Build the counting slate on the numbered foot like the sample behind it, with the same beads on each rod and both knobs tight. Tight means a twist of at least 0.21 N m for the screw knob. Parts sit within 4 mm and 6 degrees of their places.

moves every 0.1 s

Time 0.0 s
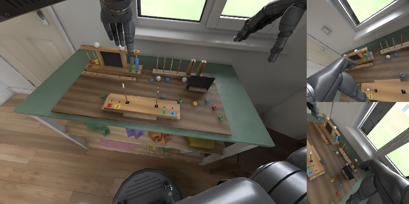C553 R574535327500600500470500596096t515488623i521606624m504606625r487607622l472604602e629539273 L482546335500600500530500405096t515512623i521394624m504394625r487393622l472396602e420516276 E483544

R499499499 L499499499
B501502495
B505507483
R499498498 L499499498 B510513467
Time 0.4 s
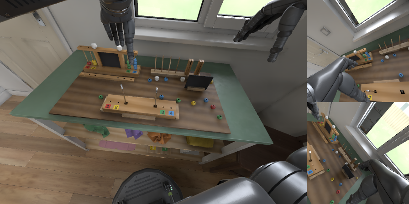C553 R574535327500600500470500596096t515488623i521606624m504606625r487607622l472604602e628539274 L482546335500600500530500405096t515512623i521394624m504394625r487393622l472396602e419516275 E483544

B514519452
B517524441
B520527434
B521528431
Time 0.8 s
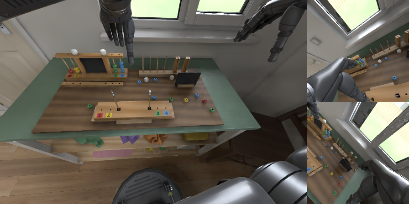C553 R574535327500600500470500596096t515488623i521606624m504606625r487607622l472604602e629539276 L482546335500600500530500405096t515512623i521394624m504394625r487393622l472396602e420516274 E483544

B521527431
B519525436
B516521446
B512516460
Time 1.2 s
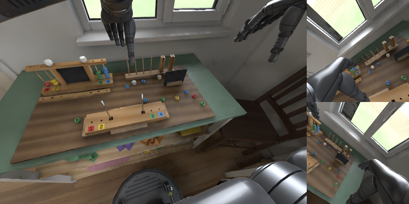C553 R575535327500600500470500596096t515488623i521606624m504606625r487607622l472604602e630539274 L483546335500600500530499405096t515512623i521394624m504394625r487393622l472396602e421516275 E483544

B508510475
B503504489
hold
hold
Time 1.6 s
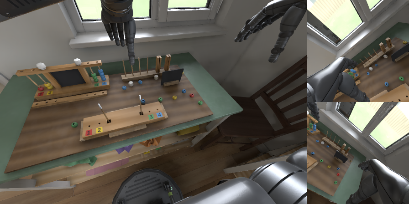C553 R575535327500600500470500596096t515488623i521606624m504606625r487607622l472604602e629540272 L483546335500600500530500405096t515512623i521394624m504394625r487393622l472396602e420515276 E483544

hold
hold
hold
hold
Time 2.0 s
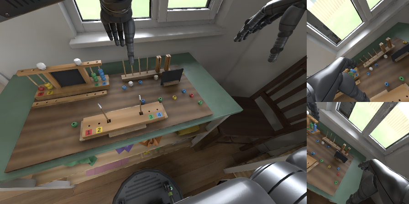C553 R574535327500600500470500596096t515488623i521606624m504606625r487607622l472604602e629539273 L482546335500600500530500405096t515512623i521394624m504394625r487393622l472396602e420516276 E483544

hold
hold
E510496
E533487
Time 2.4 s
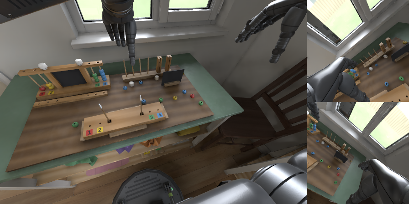C552 R576535326500600500472500596096t515488623i521606624m504606625r487607622l472604602e630539270 L484546335500600500528500404096t515512623i521394624m504394625r487393622l472396602e421516278 E484543

E558478
E568474
E556478
hold
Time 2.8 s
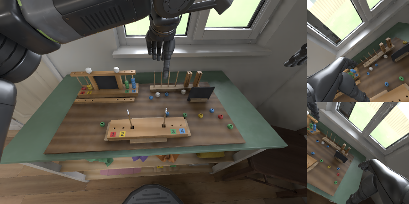C548 R596537305500600500495500600096t515488623i521606624m504606625r487607622l472604602e636541239 L509548335500600500506500400096t515512623i521394624m504394625r487393622l472396602e434518293 E497538

hold
hold
hold
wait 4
Ri501500500r500489501l500498501
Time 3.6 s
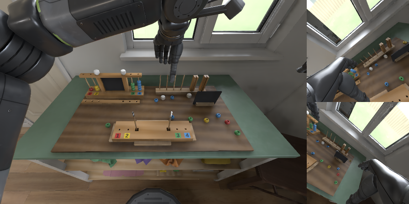C547 R600537300500600500500500600096t515488623i521606624m504606625r487606622l472604602e637542232 L515548334500600500501500400096t515512623i521394624m504394625r487393622l472396602e438518296 E500537

Ri502500500m501500500r500458494l502476507
Rm502500500r502436467l506446496
Ri502500500m502500500r503448447l507438468
Rr502477454l504461454
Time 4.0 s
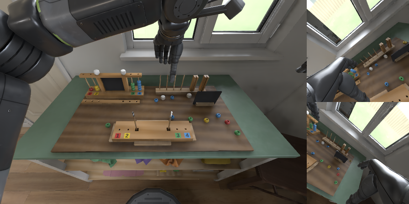C547 R600537300500600500500500600096t515488623i523605624m506606625r490540581l478542588e637542232 L515548334500600500501500400096t515512623i521394624m504394625r487393622l472396602e438518296 E500537

Rr501497475l502488462
Rr500500493
Ri500498501r500499497
R496501505t500506501i500491501m500494500l500500498 L492500497
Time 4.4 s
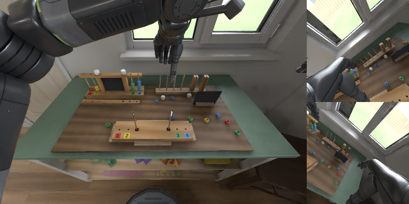C547 R600537300500600500500500600096t515488623i524604625m506606625r490540567l479539561e637542232 L514548334500600500501500400096t515512623i521394624m504394625r487393622l472396602e438518296 E500537

R492504514t500511501i500486501m500488500r500500499 L482502493500501500500
R485508527500500501500t500512501i500488500m500488500 L468504488500502500500
R480512538500500502500t500513500i500490499m500488500 L457505484500504500500
R477515546500500502500t500513500i500489500m500488500 L448506481500504500500
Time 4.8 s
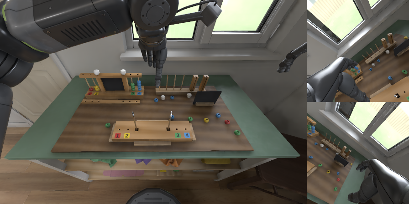C547 R594541312498600499500501600072t515503624i524588625m506591625r490540566l478539560e635538236 L502550329500600500497500400096t515512623i521394624m504394625r487393622l472396602e426520295 E500537

R476517550501500502500t500513500i500488500m500488500 L445508479500504500500e443511485
R475519552501500503500t500513500i500487500m500488500 L443508478500504500500e441513480
R476519551t500511500i500489500m500488500 L443508478499505500500e444513475
R476519552501500502500t500510500i500495500m500490500 L442508477499505500500
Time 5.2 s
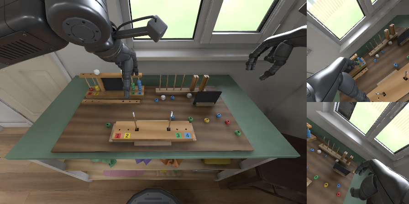C547 R586548330495600499499501600045t515516624i524575625m506578625r490540566l478539560e631532248 L482554322501600500492500400096t515512623i521394624m504394625r487393622l472396602e404525288 E500537

R475519552501500502500t500502500i500497500m500495500 L442509477499504500500
R475521552501500503500t500502500m500497500 L442509478500504500500
R475522552501501503500t500501500i500498500 L442509479500504501500
R476523551501501503500t501511498i499494499m500494498r500500498l501500498 L442509478500504501500
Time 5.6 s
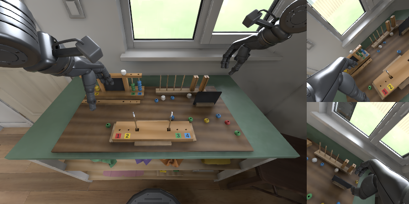C546 R576558353492600499500501600035t515521624i524571625m506572625r490540566l478539560e624530264 L457558313500600500485500401096t515512623i521394624m504394625r487393622l472396602e383534272 E500537

R476523550501500502500t500502500i500499500m500499500r500500499l501500499 L443509478499505500500
R477524549501500502500i500501500 L444510478499505500500
R477526549501500502500r500500501l500500501 L444510478500504500500
R479530546501500503500 L445510479500504500500
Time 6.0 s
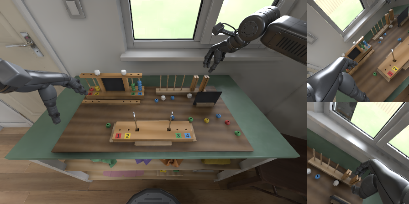C546 R567569373489599499499501600033t515523624i524571625m506571625r490540566l479539559e613532279 L435563304500600500479500402096t515512623i521394624m504394625r487393622l472396602e368545248 E500537

R482532541e470512530 L447510480500504500500
R488532529501501502500 L455510483500503501500
R494529515 L466508486500502501500
R499521505 L480505491
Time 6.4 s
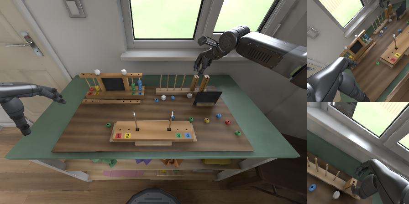C547 R562581383487599499500501600033t515523624i524571625m506571625r490540566l479539560e604537288 L419567298500600501475501403096t515512623i521394624m504394625r487393622l472396602e364551224 E500537

L492502495
hold
R501499499501500500500
hold
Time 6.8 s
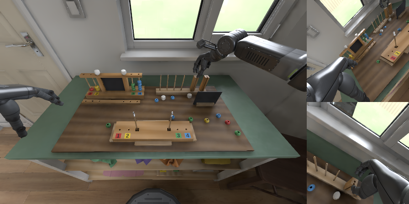C547 R562583383486599500500500600033t515523624i524571625m506571625r490540566l479539560e604538288 L417567298500600500475500403096t515512623i521394624m504394625r487393622l472396602e363551221 E500537

L501498499500501500500
L501498499
L501498499500500500500
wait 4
R501498499
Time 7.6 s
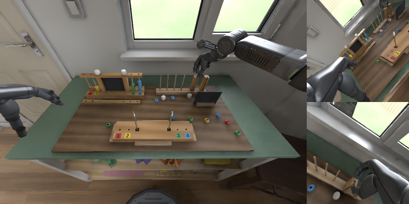C547 R562583383487599500500500600033t515523624i524571625m506571625r490540566l479539560e604538288 L417567298500600500475500403096t515512623i521394624m504394625r487393622l472396602e363551221 E500537

R501497499 L501498498
hold
hold
hold
R501508499
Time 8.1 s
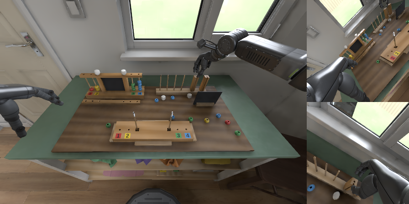C547 R562582383487599500500500600033t515523624i524571625m506571625r490540566l479539560e604538288 L417567297500600500475500403096t515512623i521394624m504394625r487393622l472396602e363551221 E500537

R501515499
R501518499
R501514499
R500509499
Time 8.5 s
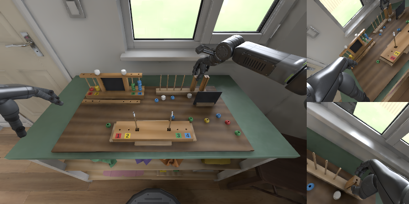C547 R562588383487599500500500600033t515523624i524571625m506571625r490540566l479539560e605541288 L417567297500600500475500403096t515512623i521394624m504394625r487393622l472396602e363551221 E500537

R500504499
R500501499
hold
hold
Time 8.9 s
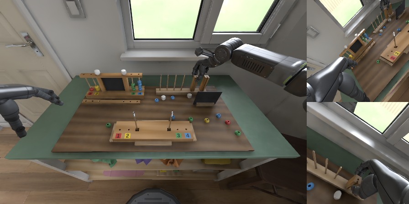C547 R562590383487599500500500600033t515523624i524571625m506571625r490540566l479539560e605542288 L417567297500600500475500403096t515512623i521394624m504394625r487393622l472396602e363551221 E500537

hold
Rt500506500i500496500m500495500
hold
Ri500496500m500495500
Rt500505500i500495500m500495500
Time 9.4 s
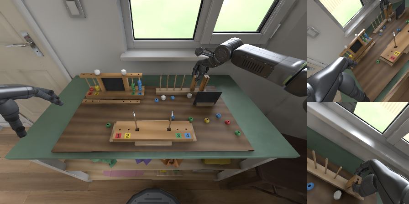C547 R562590383487599500500500600023t515528624i524567625m506566625r490540566l479539560e605542288 L417567297500600500475500403096t515512623i521394624m504394625r487393622l472396602e363551221 E500537

Rt500504500m500495500
Rt500499500i500495500m501500500
Rt500504499i500499500m500498499
Rt501512496i499496498m500495497r500501498l500500498
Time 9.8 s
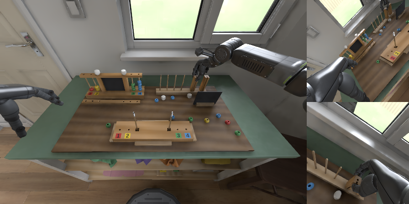C547 R562590383487599500500500600022t515527625i524564626m506565626r490540566l479539560e605542288 L417567297500600500475500403096t515512623i521394624m504394625r487393622l472396602e363551221 E500537

Rt502520494i499493498m499491497r500500497l501500497
Rt502521493i499491497m500490496
R501496499t502519494r500500497l501501497
R501491499r500500497
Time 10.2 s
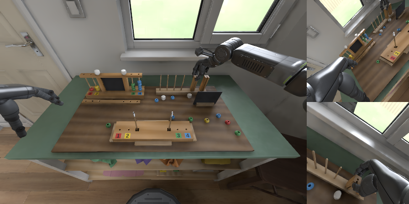C547 R562589383487599500500500600019t515530624i524564625m507564625r490540562l479540556e605541288 L417567297500600500475500403096t515512623i521394624m504394625r487393622l472396602e363551221 E500537

R500483499500499501500m499490496l500500498
R499477498500498500500r500500497l500500498e498489499
R495473494500494500500e499487498
R488471488500490500500i498491497r500501497l500501498
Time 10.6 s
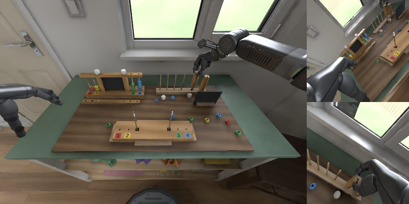C547 R561580382486599499495500600019t515530624i524564625m506563625r490540559l479540554e605538288 L417566297500600500475500403096t515512623i521394624m504394625r487393622l472396602e363551221 E500537

R480470481500485500500
R473470475500482500500r500501498l500501498
R469471471500481500500
R467473469500480500500
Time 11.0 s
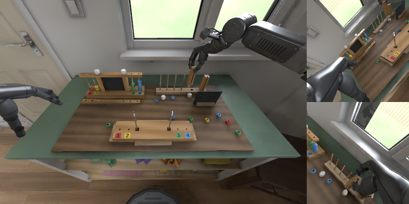C547 R550569372487599496471500596019t515530624i523564625m506563625r490541557l478541552e606534286 L417566297500600500475500403096t515512623i521394624m504394625r487393622l472396602e363551221 E500537

R466475468500480500500t501519494r499501499l500501499
R466477468500480501500e498490499
R465478468499480501500e495491501
R464478468499480500500r500502499e493492502
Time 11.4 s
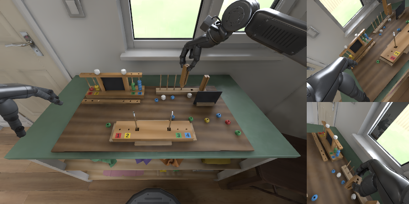C547 R536560360488599493446500584019t515530624i523564625m506563625r490542556l478542551e605531285 L417566297500600500475500403096t515512623i521394624m504394625r487393622l472396602e363551221 E500537

R463480467500480500500e491493504
R463480467500480500500
R464481466500480501500
R464482466500480501500
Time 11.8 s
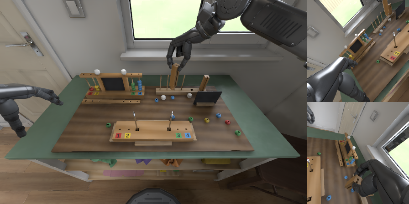C547 R521553347491599490425500566019t515530624i523564625m506563625r490543556l478542551e601528287 L417567297500600500475500403096t515512623i521394624m504394625r487393622l472396602e363551221 E500537

R464483466500481500500
R463484466499480500500
R463484465499480500500
R463486465500480500500e477491509
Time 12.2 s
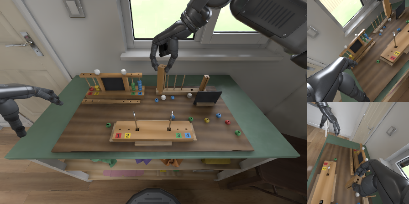C547 R506547334494599488410500544019t515530624i523564625m506563625r490543556l478542551e594527291 L417567297500600500475500403096t515512623i521394624m504394625r487393622l472396602e363551221 E500537

R463487465500481501500
R463488465500481501500
R464491466500481501500
R466494468500482500500
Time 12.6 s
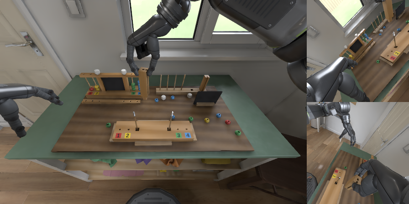C547 R493544322497599487402500522019t515530624i523564625m506563625r490543556l478542551e585524295 L418566297500600500475500403096t515512623i521394624m504394625r487393622l472396602e364551222 E500537

R470499472500484500500e475499508
R475505476499486500500e478501507
R483510483500489501500e486505506
R492515491e494507505
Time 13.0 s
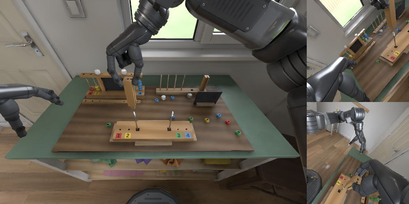C547 R482546312500599487400500501019t515530624i523564625m506563625r490543556l478542551e576525298 L418567297500600500475500403096t515512623i521394624m504394625r487393622l472396602e364551222 E500537

R499512497500497500500
R502507499
hold
hold
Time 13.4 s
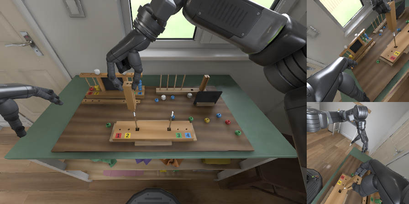C547 R482549312500599486400500499019t515530624i523564625m506563625r490543556l478542551e576526298 L418566297500600500475500403096t515512623i521394624m504394625r487393622l472396602e364551222 E500537

hold
R501500499500499500500
R502502499500496500500t500519494m500491497
R502504499500495500500
R501505499
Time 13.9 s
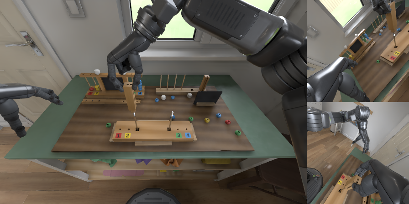C547 R482550312501599486400500496019t515530624i523564625m506563625r490543556l478542551e576527299 L418566297500600500475500403096t515512623i521394624m504394625r487393622l472396602e364551222 E500537

R501505499
R501505499
R501504499
hold
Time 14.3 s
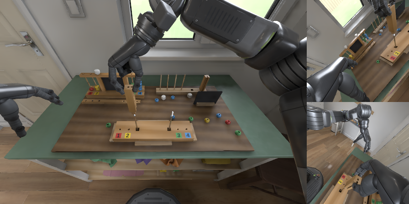C547 R482553312501599486400500494019t514530624i523564625m507564626r490543556l478542551e576529299 L418566297500600500475500403096t515512623i521394624m504394625r487393622l472396602e364551222 E500537

hold
hold
R502507498
R502516498
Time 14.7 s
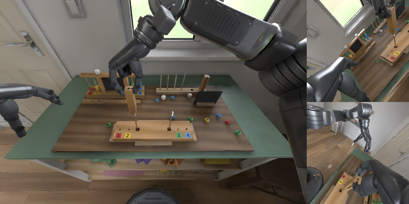C547 R482554312501599487400500494019t514530624i523564625m507564626r490543556l478542551e576529299 L418566297500600500475500403096t515512623i521394624m504394625r487393622l472396602e364551222 E500537

R502528499
R501534500e505516503
R501539499e505518503
R501541499e504519503
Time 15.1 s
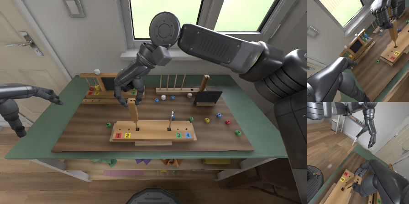C547 R483569312501599486400500494019t514530624i523564625m507564626r490543556l478542551e579536300 L418566297500600500475500403096t515512623i521394624m504394625r487393622l472396602e364551222 E500537

R501540498e503520503
R501537499e504519502
R501526499
R501517499
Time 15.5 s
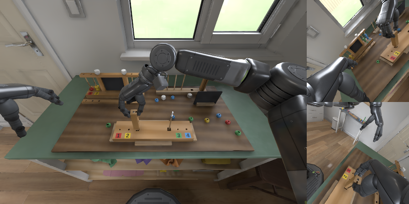C547 R483582312501599486400500494019t514530624i523564625m507564626r490543556l478542551e580543301 L418566297500600500475500403096t515512623i521394624m504394625r487393622l472396602e364551222 E500537

R501511499
R501510499t502519494m499490496
R501509499
R501508499
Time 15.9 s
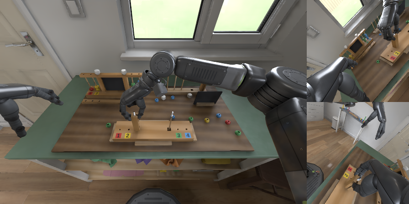C547 R483587312501599486400500494019t514530624i523564625m506564625r490543556l478542551e581546301 L418566297500600500475500403096t515512623i521394624m504394625r487393622l472396602e364551222 E500537

R501504499
R501501499
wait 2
Rt501510497i500495499m500495498
Rt499500500i500499500m500499500
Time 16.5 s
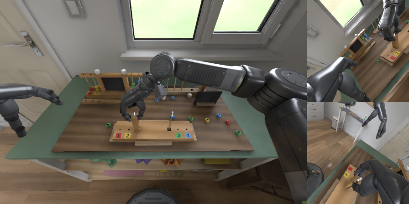C547 R483588312501599486400500494019t515530624i524564625m506564625r490543556l478542551e581547301 L418566297500600500475500403096t515512623i521394624m504394625r487393622l472396602e364551222 E500537

Rt500499500i500501500m500501500
Rt500499500i500502500m500502500
Rt500499500i500503500m500503500
Rt500498500i500503500m500503500
Rt500495500i500505500m500506500r500498504l501498502
